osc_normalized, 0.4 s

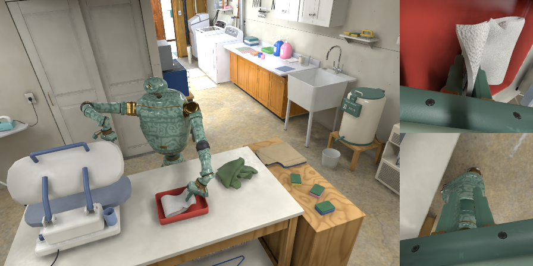R 399 -265 225, -1 0 -100, -35 -94 1, 20. L 636 323 51, 22 -56 -80, 30 -74 60, 10. Base. Camera 1679 706 1162, -83 -22 -51, -21 97 -8

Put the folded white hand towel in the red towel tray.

[0.000, 0.000, 0.000, 0.000, 0.000, 0.000, 0.63, 0.001, 0.006, 0.004, -0.011, -0.005, 0.001, 0.30, 0.000, 0.000, 0.000]
